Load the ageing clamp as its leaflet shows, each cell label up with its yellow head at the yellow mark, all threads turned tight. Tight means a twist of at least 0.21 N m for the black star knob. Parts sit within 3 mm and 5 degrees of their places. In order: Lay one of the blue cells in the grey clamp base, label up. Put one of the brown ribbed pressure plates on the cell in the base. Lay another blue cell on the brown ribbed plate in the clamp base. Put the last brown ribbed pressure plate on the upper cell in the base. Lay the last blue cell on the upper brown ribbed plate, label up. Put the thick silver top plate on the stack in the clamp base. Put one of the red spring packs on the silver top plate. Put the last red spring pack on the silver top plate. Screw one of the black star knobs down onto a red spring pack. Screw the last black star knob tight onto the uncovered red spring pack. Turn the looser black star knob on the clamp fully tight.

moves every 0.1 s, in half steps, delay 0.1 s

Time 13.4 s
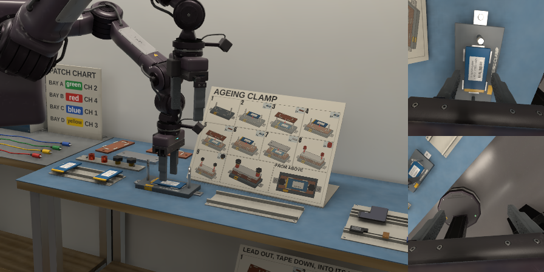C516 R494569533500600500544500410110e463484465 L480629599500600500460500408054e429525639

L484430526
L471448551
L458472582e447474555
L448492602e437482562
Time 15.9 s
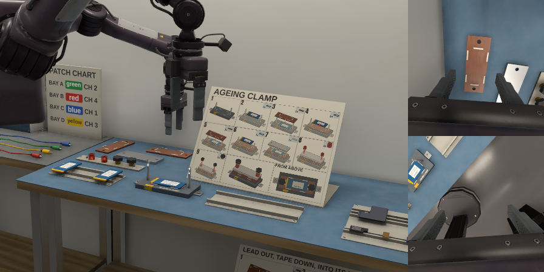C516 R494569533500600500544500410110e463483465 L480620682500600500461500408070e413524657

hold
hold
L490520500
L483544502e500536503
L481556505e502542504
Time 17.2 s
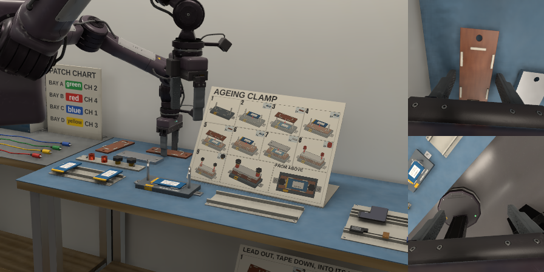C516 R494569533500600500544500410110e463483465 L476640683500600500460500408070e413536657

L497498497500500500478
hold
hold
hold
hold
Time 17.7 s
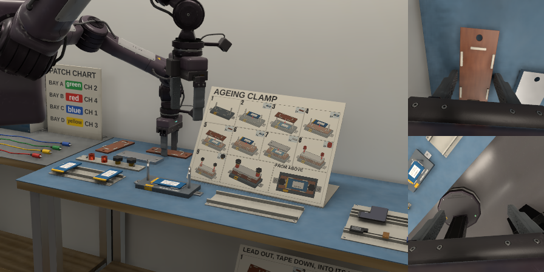C516 R494569533500600500544500410110e463483465 L476640683500600500460500408057e413536657

hold
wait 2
L495476493
L491456485
L480452461
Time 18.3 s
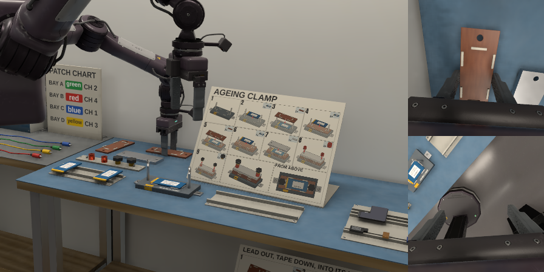C516 R494569533500600500544500410110e463483465 L476638682500600500460500409055e412535657

L469458431
L460460410
L457462398
L468462391
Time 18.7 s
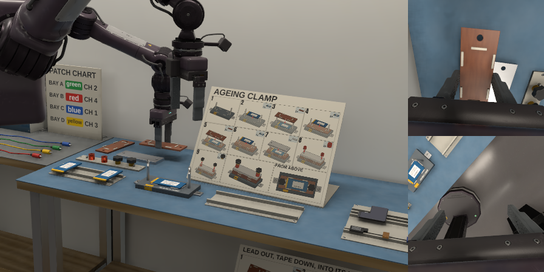C516 R493569533500600500544500410110e463483465 L470629669500600500460500408055e402527664

L483462388
L502462388
L517464387
L528470386e559486463
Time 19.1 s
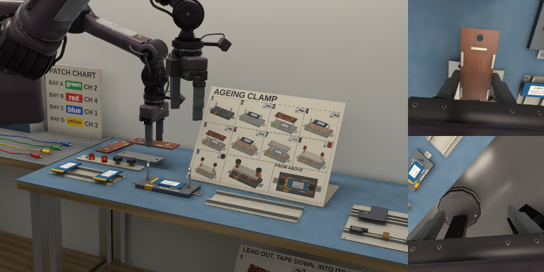C516 R493569533500600500544500410110e463483465 L466620645500600500460500408055e400524665

L533476384e566470451
L534484386e571478442
L533490387500498500500e567494441
L531496393
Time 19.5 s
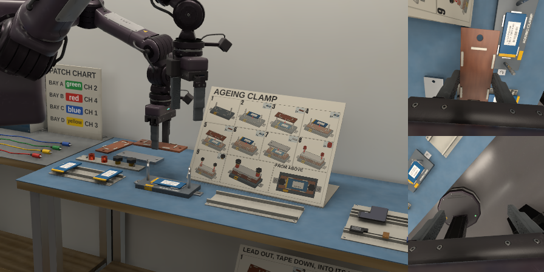C516 R494569533500600500544500410110e463483465 L474615620500600500460500408055e414519655

L526500408e554502441
L518512437e539492449
L508522468
L502516488
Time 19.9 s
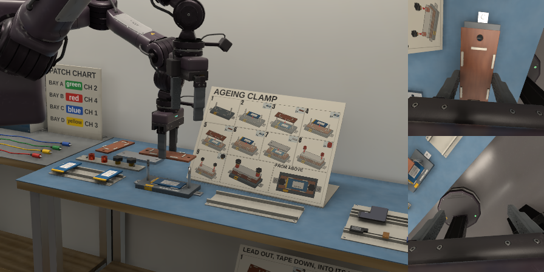C516 R494569533500600500544500410110e463483465 L480616601499600500461500408055e425518642

hold
hold
hold
hold
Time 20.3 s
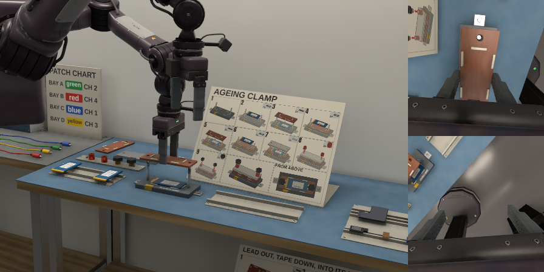C516 R494569533500600500544500410110e463483465 L480619599500600500461500408055e427519641

hold
L497498503
L496498505
hold
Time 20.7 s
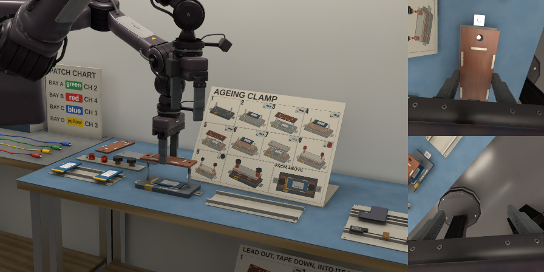C516 R494569533500600500544500410110e463484465 L480618599500600500461500408055e427519641

hold
hold
L497504500
L497510500
L497512500
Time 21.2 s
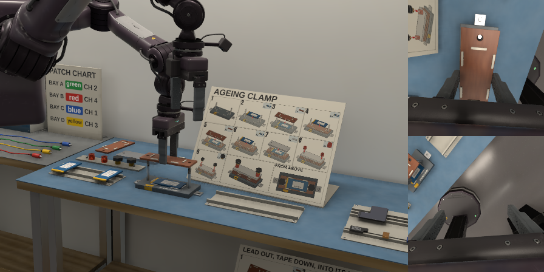C516 R494569533500600500544500410110e463484465 L480619599500600500461500408055e426520641

L497510500
hold
L497500500
hold
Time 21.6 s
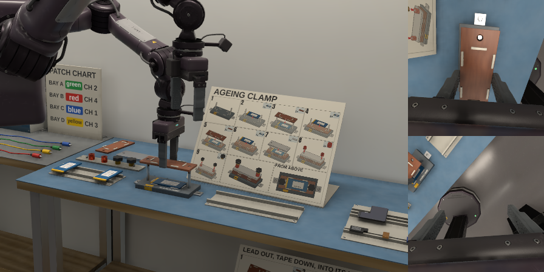C516 R494569533500600500544500410110e463484465 L480621599500600500461500408055e427521641

hold
L497508500
L497518500
L497524500
L499526502
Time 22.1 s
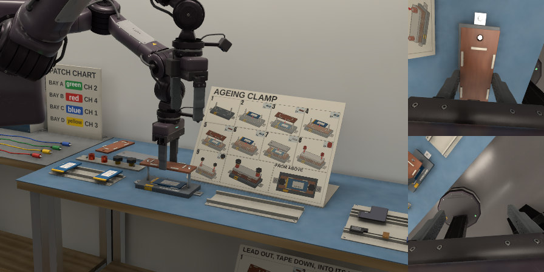C516 R494569533500600500544500410110e463484465 L480623599500600500460500408055e427522640

L497526500
L497530500
L497530500
L497526500
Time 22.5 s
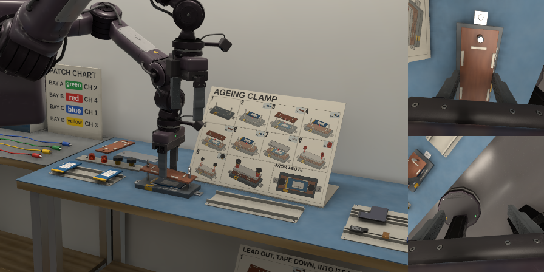C516 R494569533500600500544500410110e463484465 L480630599500600500460500408055e428526640

L496520502
L497514500
hold
hold
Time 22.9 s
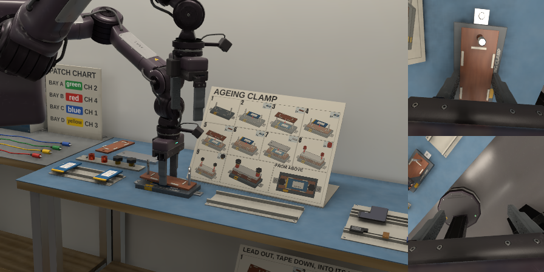C516 R494569533500600500544500410110e463483465 L480634599500600500461500408055e429528639

L496504502
hold
L497498500500500500500
hold
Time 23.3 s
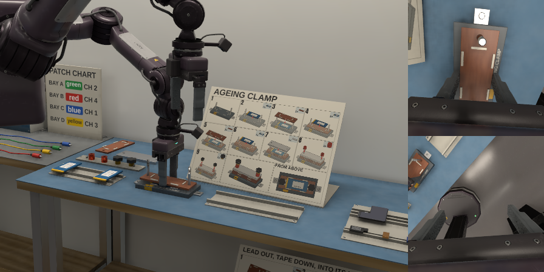C516 R494569533500600500544500410110e463484465 L480634599501600500461500408055e429529639

hold
hold
L497498500500500500511
hold
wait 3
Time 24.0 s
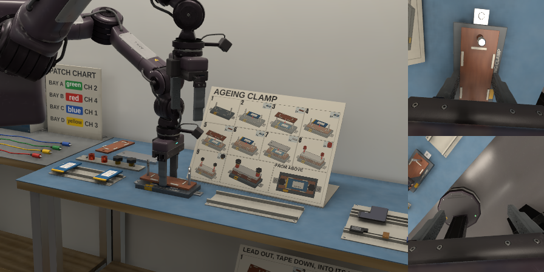C516 R494569533500600500544500410110e463484465 L480634599501600500460500408059e429529639

hold
L499498502
L499478502
L496454502
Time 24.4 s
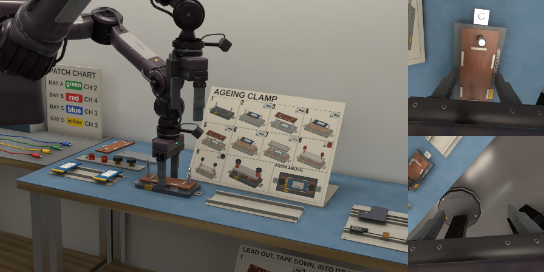C516 R494569533500600500544500410110e463484465 L481634599500600500460500408066e429529639

L494430501500498500500
L490420502502496501489
L467434509500470500500
L435460519499438502500
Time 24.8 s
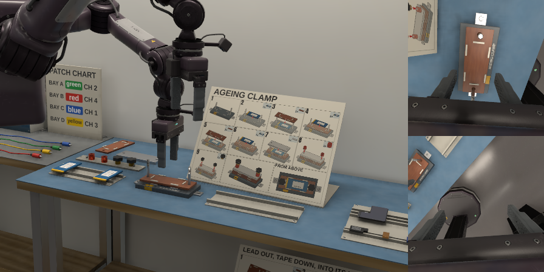C516 R494569533500600500544500410110e463484465 L479619600501600500465500406066e426521642

L412482529499416502500e450484552
L401494533500406500500e443488554
L398500533500402500500e436504556
L399506531499400502500e435502551
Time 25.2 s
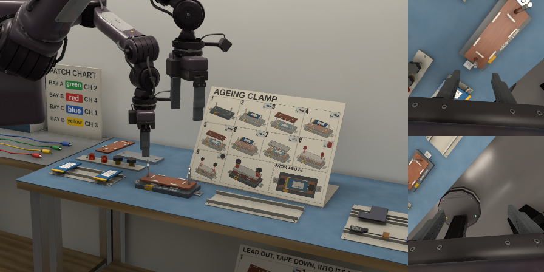C516 R494569533500600500544500410110e463484465 L460615606501600500528500404055e415518654

L403522530499404502500e440508542
L412538526499412502500e443526538
L428542521499430502500e457532527
L449532515502450501500e472524518
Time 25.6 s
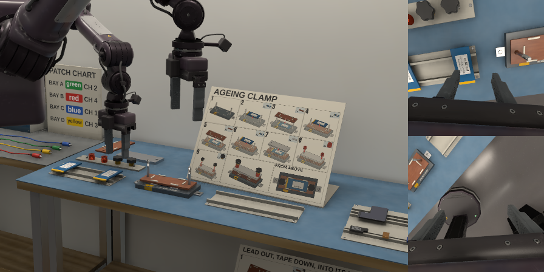C516 R493569533500600500544500410110e463484465 L440621612500600499583500444055e400521664

L471518507502472501500
hold
hold
L498498499
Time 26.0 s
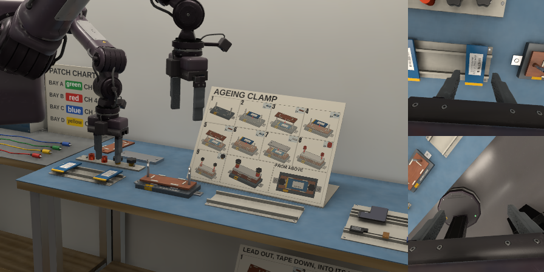C516 R494569533500600500544500410110e463483465 L435625614500600500592500460055e396524667

hold
L497506500
L496522502
L494536501
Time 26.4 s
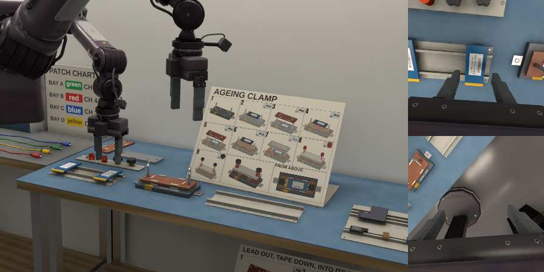C516 R493569533500600500544500410110e463483465 L435626614500600500591500460055e396525667

L497542500
L497540500
L497530500498498499500
L497518500
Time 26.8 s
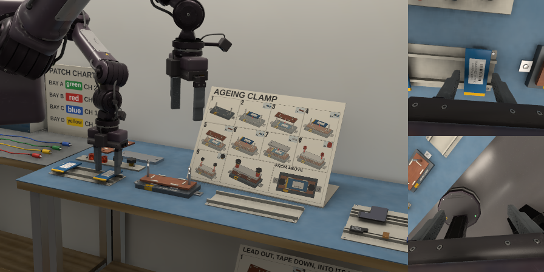C516 R494569533500600500544500410110e463483465 L435635614500600500592500460055e398530667

hold
L498500499
L498498499501500498483
hold
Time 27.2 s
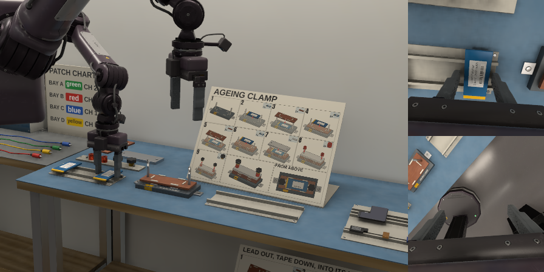C516 R493569533500600500544500410110e463483465 L435636614500600500592500460055e397531667

hold
hold
hold
hold
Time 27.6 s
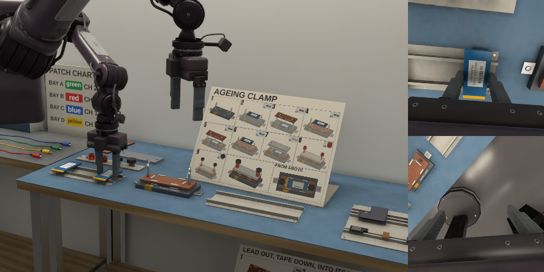C516 R494569533500600500544500410110e463483465 L435636614501600500592500460043e398531667

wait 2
L501476498500504500500
L508450496500510500500
L529432490500530500500e519454487
L554426482502554501500
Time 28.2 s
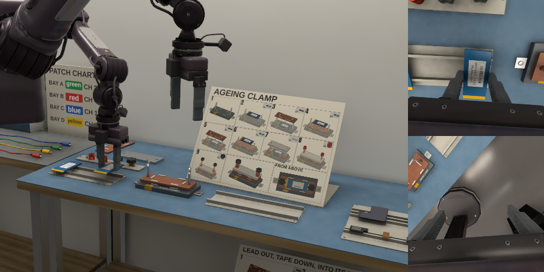C516 R493569533500600500544500410110e463483465 L436629613501600500589499454043e397528667

L576430474502576501500
L592440469500590500500
L599466467500598500500
L599488467500600500500e572476435
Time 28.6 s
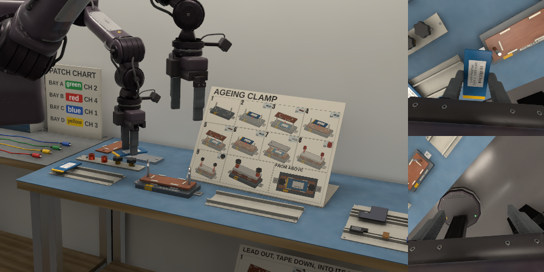C516 R494569533500600500544500410110e463483465 L454616608500600500547500412043e407518659

L598498469498600499500e568480429
L591500471500594497500
L571510476500574497500
L550526484500552497500
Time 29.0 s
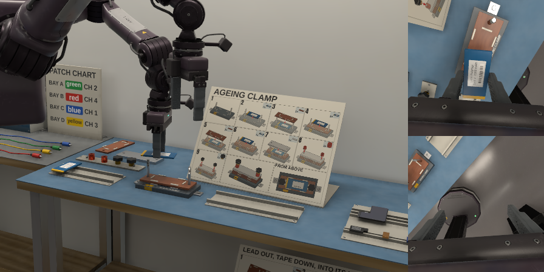C516 R494569533500600500544500410110e463483465 L475616601500600500477500403043e422513645

L524542493500528497500
L504552501
L497552503500500500500
L497544500500500500500
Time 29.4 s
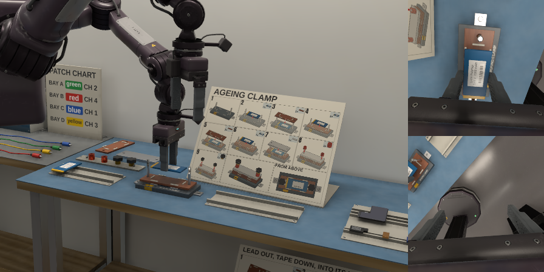C516 R494569533500600500544500410110e463483465 L481626599500600500460500408043e428518638

L496524499
hold
L496498502
hold
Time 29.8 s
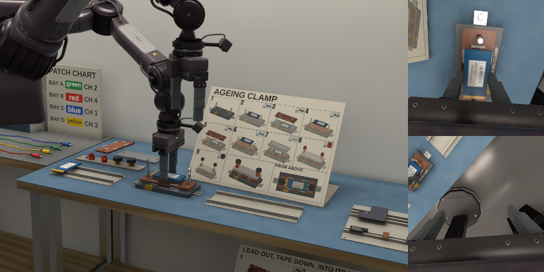C516 R494569533500600500544500410110e463483465 L480630599500600500460500408043e429521637

hold
hold
L500506500
L500512500
L497512500
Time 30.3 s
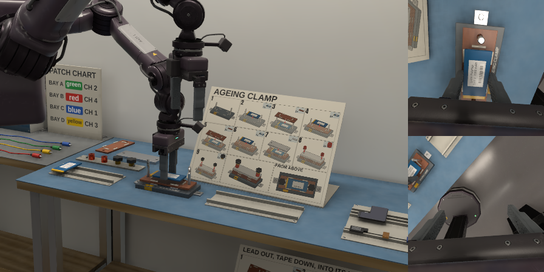C516 R494569533500600500544500410110e463483465 L481631599500600500460500408043e429522637

L497510500
L497506500
hold
hold
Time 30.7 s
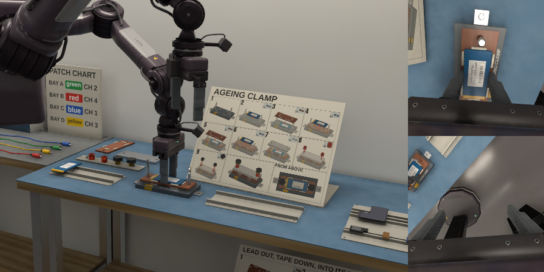C516 R494569533500600500544500410110e463483465 L481633599500600500460500408043e430523637

L496500502500500500511
hold
hold
L497500500
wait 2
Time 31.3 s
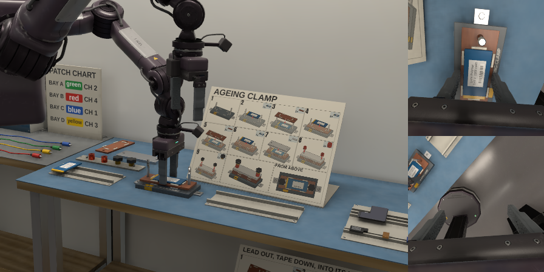C516 R494569533500600500544500410110e463483465 L480634599500600500460500408054e430524637

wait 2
L497474500
L497448500
L497426503500498500500
L492420509500490500516
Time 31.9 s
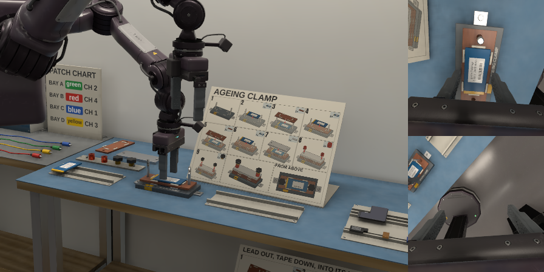C516 R494569533500600500544500410110e463483465 L481628599500600500460500408054e429520638

L480440530500460500500e472468528
L467470553500428500500
L460490565500410500500
L459498570500404500500
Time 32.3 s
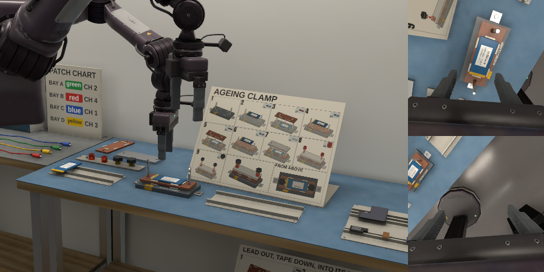C516 R494569533500600500544500410110e463484465 L477616605500600500489500401070e422514645

L457500571499402502500
L456500570499402502500
L457500568500402500500e446514544
L459502570500402500500e444512540
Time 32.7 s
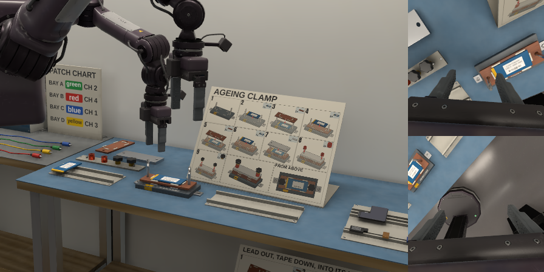C516 R494569533500600500544500410110e463484465 L468615621500600500559500420070e410519658

L459504570500402500500e447514534
L456504570500402500500
L457502571500402500500
L459502570500402500500e451502519
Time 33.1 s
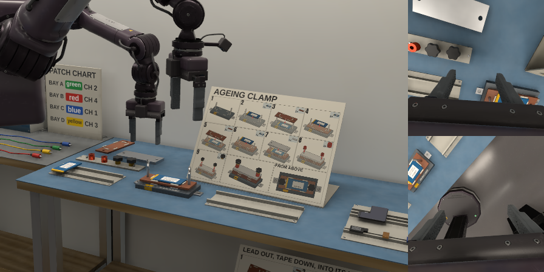C516 R494569533500600500544500410110e463484465 L459616636500600500598499482070e396521666

L457504568502400501500e455496514
L458502567500402500500e449504515
L459502570500402500500
L459502570500402500500
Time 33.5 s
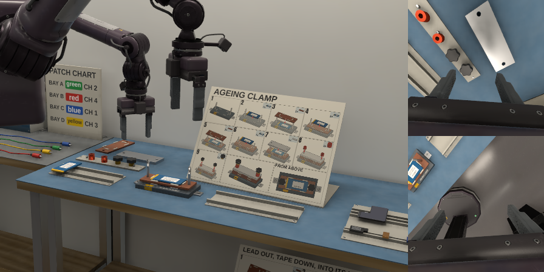C516 R493569533500600500544500410110e463484465 L450617652500600500584500555070e383522671

L457504568500402500500
L457504568500402500500
L459502570500402500500
L460502568500402500500e465506502
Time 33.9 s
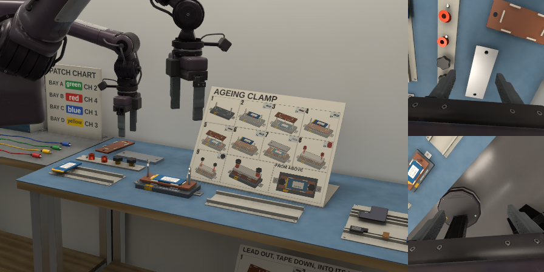C516 R493569533500600500544500410110e463484465 L442618665500600500532500595070e371526673

L458504567500402500500e469504500
L460502568500402500500e472506500
L461502564500408500500
L464502556500416500500
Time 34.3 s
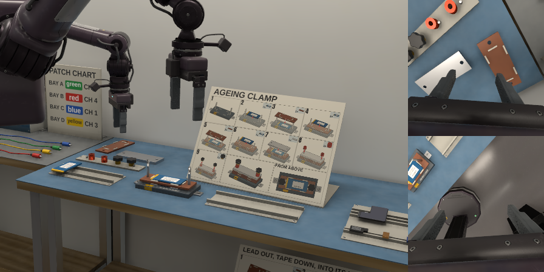C516 R493569533500600500544500410110e463484465 L432619683500600500450500587070e362528674

L472502544500436500500
L482500529500456500500
L490498512502478501500
L496496502502494501500
